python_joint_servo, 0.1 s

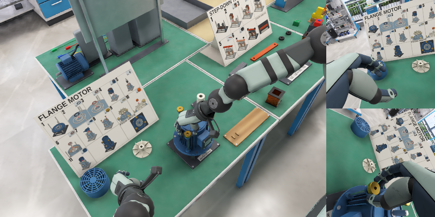R joints 121 20 55 103 36 4 -41, 532 -23 187, 0 -1 -100, 82 57 -1, 26, tips 12 20 105, 20 59 106, 5 59 105, -9 34 51. L joints 126 65 59 128 54 24 3, 502 224 229, 22 -46 -86, -90 -43 0, 38, tips 13 -14 104, 20 -65 106, 5 -65 106, -8 -34 56. Torso joints 748. Base. Camera 179 297 902, 53 -35 -77, -64 -76 -10
right.servo_j([2.112, 0.342, 0.961, 1.789, 0.633, 0.074, -0.708])
right.gripper.move(0.026)
right.move_thumb(0.012, 0.020, 0.105)
right.move_index(0.020, 0.059, 0.106)
right.move_middle(0.005, 0.059, 0.105)
right.move_ring(-0.009, 0.034, 0.051)
left.servo_j([2.204, 1.134, 1.037, 2.235, 0.935, 0.411, 0.053])
left.gripper.move(0.038)
left.move_thumb(0.013, -0.014, 0.104)
left.move_index(0.020, -0.065, 0.106)
left.move_middle(0.005, -0.065, 0.106)
left.move_ring(-0.008, -0.034, 0.056)
torso.move(0.748)
base.move(0.000, 0.000, 0.000)

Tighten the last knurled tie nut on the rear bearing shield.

right.servo_j([2.067, 0.401, 0.921, 1.656, 0.425, -0.263, -1.239])
right.gripper.move(0.027)
right.move_thumb(0.013, 0.021, 0.104)
right.move_ring(-0.009, 0.034, 0.053)
left.servo_j([2.204, 1.135, 1.036, 2.234, 0.935, 0.410, 0.051])
